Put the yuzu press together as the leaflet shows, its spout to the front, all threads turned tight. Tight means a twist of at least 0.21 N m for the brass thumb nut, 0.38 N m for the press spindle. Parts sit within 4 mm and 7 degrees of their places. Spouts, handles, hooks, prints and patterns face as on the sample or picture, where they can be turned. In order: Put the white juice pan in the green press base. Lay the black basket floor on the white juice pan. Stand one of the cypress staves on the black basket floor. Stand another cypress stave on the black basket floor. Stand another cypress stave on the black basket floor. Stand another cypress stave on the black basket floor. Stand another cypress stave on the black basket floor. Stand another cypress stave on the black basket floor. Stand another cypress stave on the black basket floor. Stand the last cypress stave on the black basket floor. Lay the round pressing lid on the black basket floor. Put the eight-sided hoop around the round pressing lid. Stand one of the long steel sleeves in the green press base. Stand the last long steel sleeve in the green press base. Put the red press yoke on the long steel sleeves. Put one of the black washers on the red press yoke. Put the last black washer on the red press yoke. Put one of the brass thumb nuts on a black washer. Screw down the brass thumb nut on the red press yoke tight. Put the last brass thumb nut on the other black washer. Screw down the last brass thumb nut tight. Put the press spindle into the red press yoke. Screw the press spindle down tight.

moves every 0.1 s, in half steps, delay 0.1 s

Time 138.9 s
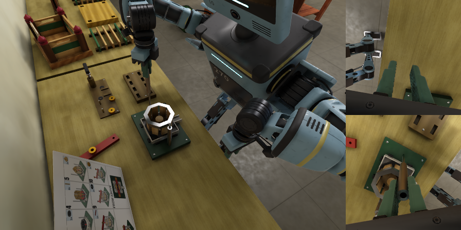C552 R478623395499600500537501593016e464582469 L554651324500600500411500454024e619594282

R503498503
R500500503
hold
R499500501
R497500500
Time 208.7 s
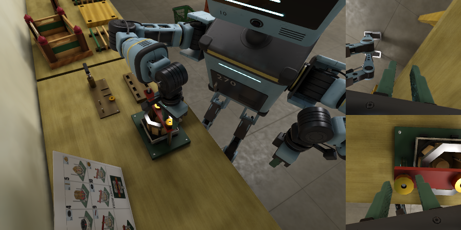C552 R501643351500600499419501559040e456596414 L590651317501600500431500427024e665594299

R501498499500394500500
R501500499500394500500e499510499
R500502500500402500500
R499500501500438500500
hold
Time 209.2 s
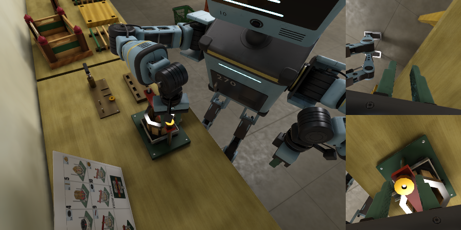C552 R501643351500600499402500481040e456599413 L590651317501600500431500427024e665594299

hold
R500500500500500500500
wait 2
R500500500500516500460
R500500500500536500500
R500500500500566500500e503488500
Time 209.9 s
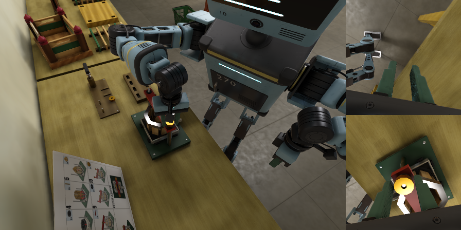C552 R500643351500600499401500489031e456599413 L590651317501600500431500427024e665594299

R501500499500590500500
R501500499500602500500e501484504
R501500499500606500500
R503500500500606500500
R503500500500606500500e503482503
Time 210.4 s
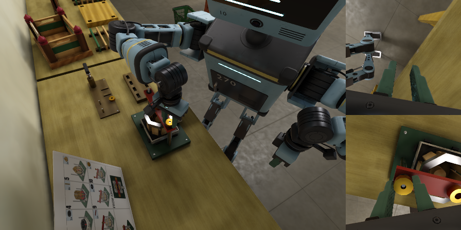C552 R500643351500600499431501572030e456596414 L590651317501600500431500427024e665594299

R503500500500606500500
R503500500500604500500
R503500500500606500500e504484502
R501500499500606500500
R501500499500606500500e506478503
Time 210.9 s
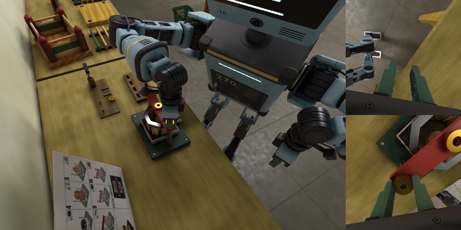C552 R500643351500600499512501599030e457592415 L590651317501600500431500427024e665594299

R501500499499606499500
R501500499499604499500
R501500499500606500500e506484500
R501500499500606500500
R501500499500606500500e506480503
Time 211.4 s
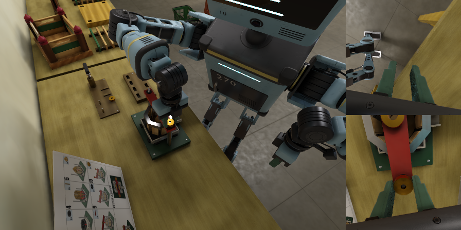C552 R500643351500600500593500537030e458586416 L590651317501600500431500427024e665594299

R501498499500606500500
R501498499500606500500e508476503
R501498499500604500500
R501498499499604501500
R501498499499606501500e510474505
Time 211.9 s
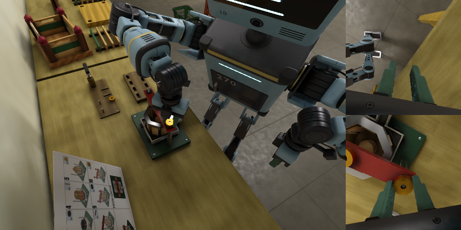C552 R501643351500600500588500452030e460582416 L590651317501600500431500427024e665594299

R501498499500606500500
R501498499500606500500
R500498500500606500500e511476503
R500498500500606500500
R500498500500596500510e514474503
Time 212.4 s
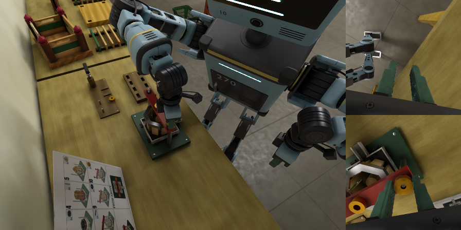C552 R501643351500600499509499400030e462576417 L590651317501600500431500427024e665594299

R500500500500546500500
R500500500500488500500
R500500500500438500500
R500500500500408500500e489522497
R500500500500394500500
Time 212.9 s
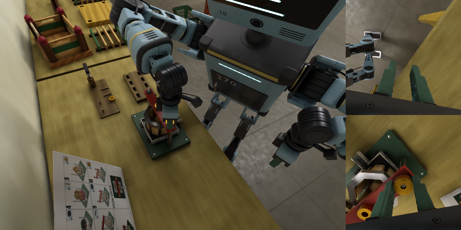C552 R501643351500600499516499401039e462576417 L590651317501600500431500427024e665594299

R500502500500392500500e489524497
R500502500500392500500
R500500500500390500500e492520497
R500500500500392500500
R500500500500392500500
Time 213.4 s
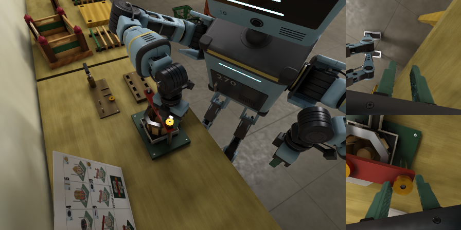C552 R501643351500600499592500461040e459582416 L590651317500600500431500427024e665594299

R500502500500392500500e494518497
R500500500500400500500
R500498500500436500500
R500500500500476500500
hold
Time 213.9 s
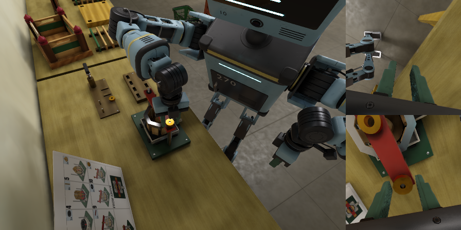C552 R501643351500600499596500528040e458586416 L590651317501600500431500427024e665594299

hold
R500500500500516500460
R500500500500536500500
R500500500500566500500e506482503
R500500500500594500500
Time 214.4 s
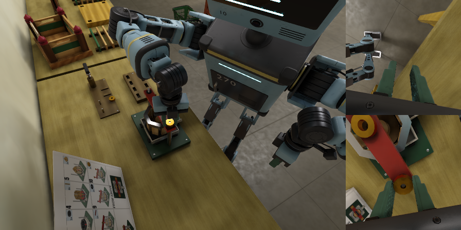C552 R500643351500600499600500502030e459584416 L590651317501600500431500427024e665594299

R500500500500606500500
R501500501500608500500e508478503
R501500501500608500500
R503500500500608500500
R503500500500608500500e513474502
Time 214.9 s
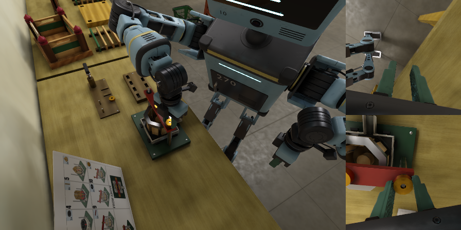C552 R500643351500600499556499417030e461579417 L590651317501600500431500427024e665594299

R503500500500608500500
R503500500500610500500
R503500500500600500500e513476502
R501500499500564500500
hold
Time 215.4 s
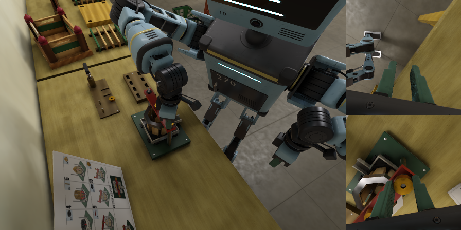C552 R500643351500600499473499404030e464573417 L590651317501600500431500427024e665594299

hold
hold
R501500499500484500510
R501500499500464500500
R500500500500434500500e492514500
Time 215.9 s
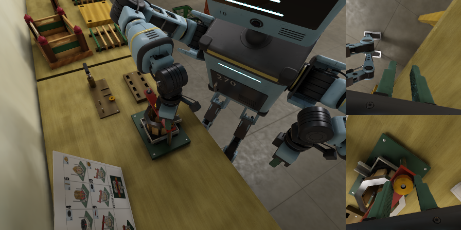C552 R501643351499600499483499401040e463574417 L590651317501600500431500427024e665594299

R500500500500408500500
R500498500500396500500
R500500500500394500500e490524495
R500500500500394500500
R500500500500394500500e492520497
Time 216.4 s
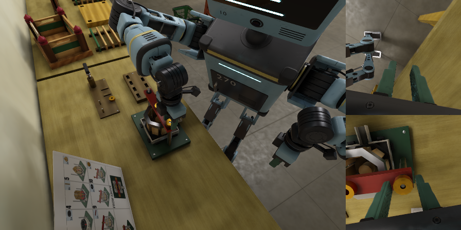C552 R501643351500600499568499427040e460580416 L590651317501600500431500427024e665594299

R500500500501396499500
R500500500500396500500
R500502500500394500500e494518497
R500500500500394500500
R500498500500394500500
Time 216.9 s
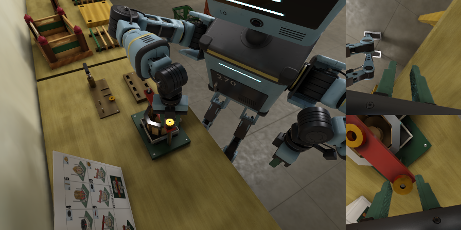C552 R501643351500600499599500516040e458586416 L590651317501600500431500427024e665594299

R500500500500394500500e497516494
R500502500500394500500
R500500500499394501500
R500500500499394501500e496514498
R500500500500394500500
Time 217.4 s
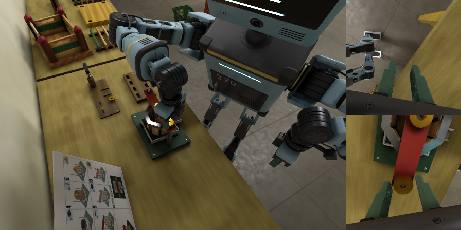C552 R501643351500600499550501586040e457590415 L590651317501600500431500427024e665594299

R500500500501394501500
R500502500501396501500e499512496
R501500499500394500500
R500498500500394500500
R500500500500394500500e497516497
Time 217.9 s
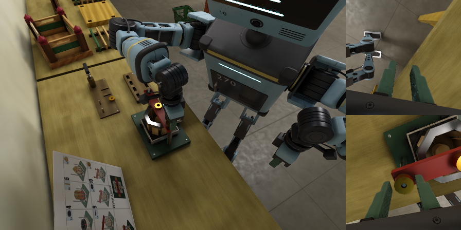C552 R501643351500600499456500590040e457593414 L590651317501600500431500427024e665594299

R500502500500394500500
R500500500500394500500e499510499
R500500500500394500500
R500498500500396500500
R500500500500402500500e499510499
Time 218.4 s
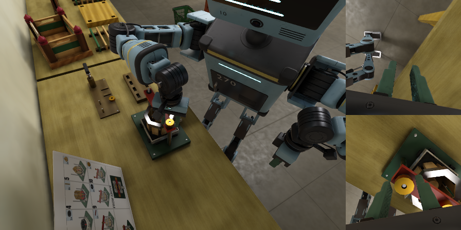C552 R501643351500600499401500514040e456597413 L590651317501600500431500427024e665594299

R500502500500438500500
R500500500
R500500500500496500500
hold
hold
R500500500500516500460
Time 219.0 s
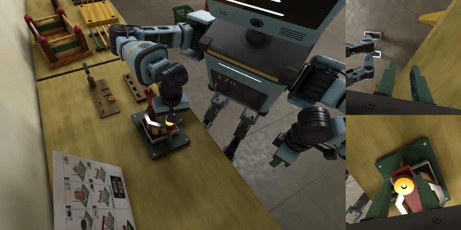C552 R501643351500600499403500476040e456599413 L590651317501600500431500427024e665594299

R500500500500536500500
R500500500500566500500
R501500501500592500500e501486504
R503500500500604500500
R503500500500606500500
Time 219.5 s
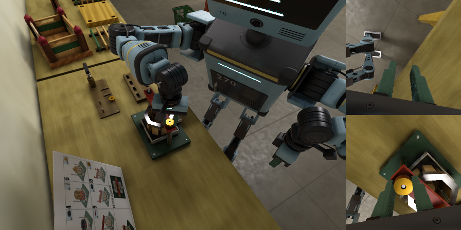C552 R500643351500600499402500522029e456598413 L590651317501600500431500427024e665594299

R503500500500604500500e503482503
R503500500500604500500
R503500500499606499500
R503500500499606499500e504484502
R503500500500606500500
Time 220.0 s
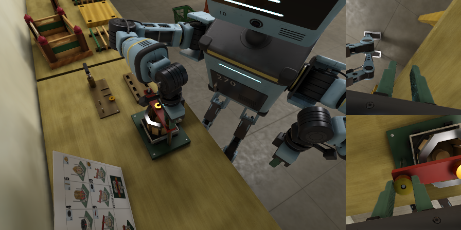C552 R500643351500600499463501593028e456594414 L590651317501600500431500427024e665594299

R504500499500606500500
R504500499499606499500e504484502
R504500499499606499500
R503500497499604499500e506480503
R503500497499604499500
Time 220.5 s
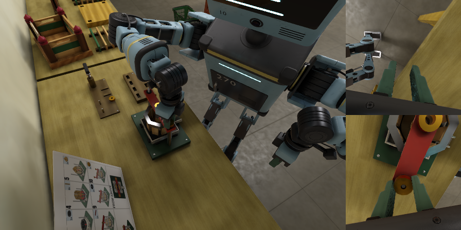C552 R500643351500600500565501576028e458588415 L590651317501600500431500427024e665594299

R503500497500606500500
R503500497500606500500e506480503
R503498497497606500500
R503498497499606501500
R500498497500604500500e508476503
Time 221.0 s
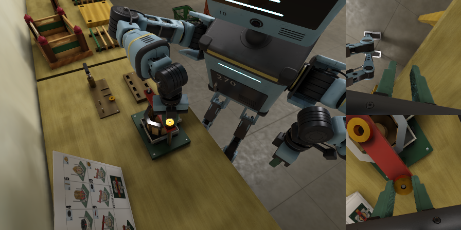C552 R501643351500600499599500488028e459584416 L590651317501600500431500427024e665594299

R500498497500604500500
R500498497499606501500
R500498497499606501500e511476500
R500498497500606500500
R499498499500606500500e511476503
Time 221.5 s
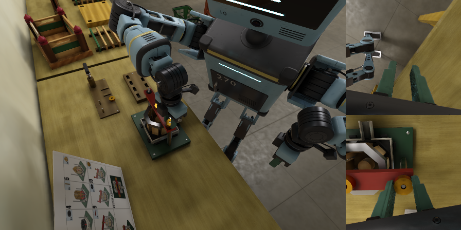C552 R501643351500600500547500411028e461578416 L590651317501600500431500427024e665594299

R499498499499606501500
R499498499500598500512e514472503
R500500500500548500500
R500500500499488501500
R500502500500436500500
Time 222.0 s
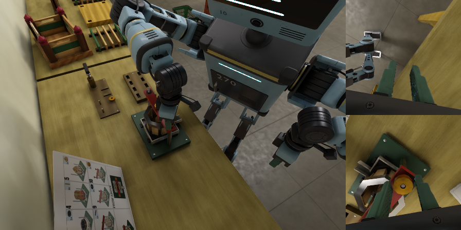C552 R501643351500600499479499402040e463574417 L590651317500600500431500427024e665594299

R500502500500404500500
R500502500500392500500e489524497
R500500500500390500500
R500498500500388500500
R500500500500388500500e492522497
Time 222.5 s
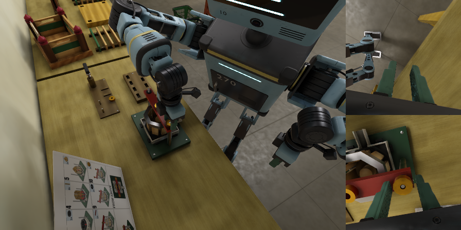C552 R501643351500600499564499423040e460581416 L590651317500600500431500427024e665594299

R500500500500390500500
R500500500500390500500e493518498
R500500500500390500500
R500500500500388500500
R500500500499388501500e496518496
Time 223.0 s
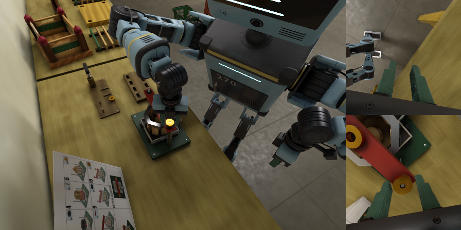C552 R501643351500600499599500514040e458587415 L590651317500600500431500427024e665594299

R500500500499390501500
R500500500500390500500e496514498
R500502500500390500500
R500500500500390500500
R500502500501388501500e497512497
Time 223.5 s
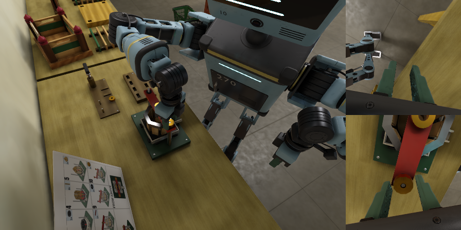C552 R501643351500600499539501592040e457592415 L590651317500600500431500427024e665594299

R499500499500390500500
R501500499500396500500
R500500500500434500500
hold
hold
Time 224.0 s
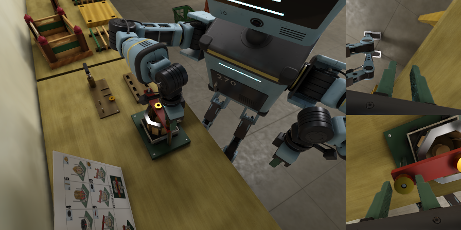C552 R501643351500600499461501592040e456595414 L590651317501600500431500427024e665594299

R500500500500500500500
hold
hold
R500500500500516500460
R500500500500536500500e503490500
R500500500500568500500
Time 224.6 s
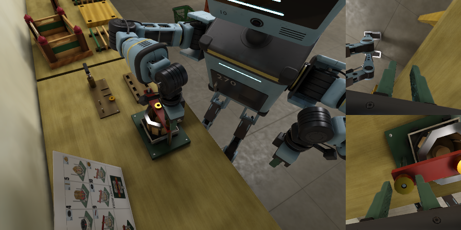C552 R501643351500600500468501595033e456594414 L590651317501600500431500427024e665594299

R501500499500596500500e503484503
R501500499500608500500
R501500499499610501500e504480504
R501500499500610500500
R501500499500610500500e504480504
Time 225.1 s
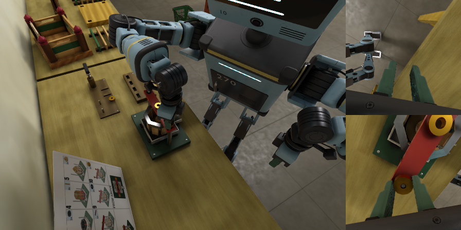C552 R501643351500600499545500589030e457590415 L590651317501600500431500427024e665594299

R501500499500610500500
R501500499500610500500
R501500499500612500500e506482503
R501500499500612500500
R501500499500612500500e508476503
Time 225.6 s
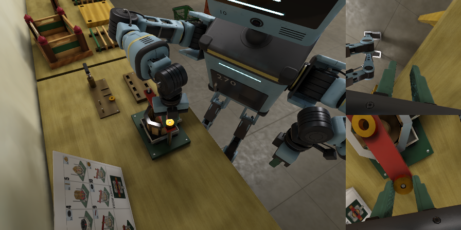C552 R500643351500600500600500497030e459585416 L590651317501600500431500427024e665594299

R501500499500610500500
R501500499500610500500e510474505
R501500499500610500500
R501500499500610500500
R501498499500612500500e511474503
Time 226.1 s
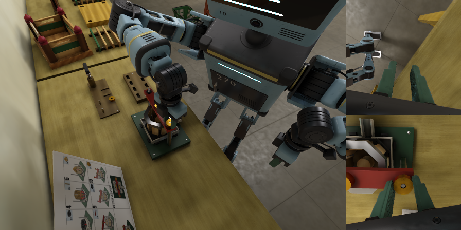C552 R500643351500600499550499413030e461579417 L590651317501600500431500427024e665594299

R501498499500612500500
R501498499500604500500
R501498499500564500500
R501498499500524500500
hold
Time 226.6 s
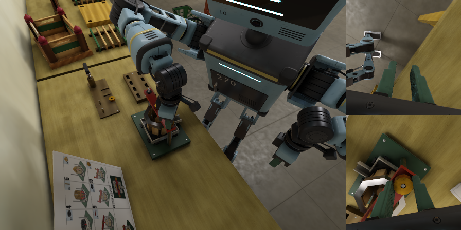C552 R500644351500600499472499404030e463575417 L590651317501600500431500427024e665594299

hold
R501498499500482500510e504496496
R501498499500462500500
R501498499501434501500
R499502501501410501500
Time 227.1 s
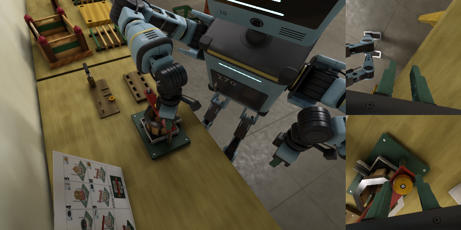C552 R501643351500600499483499401040e463574417 L590651317500600500431500427024e665594299

R499502501500396500500e489522500
R500500500500394500500
R500500500500394500500
R500500500500394500500e492522497
R500500500500394500500
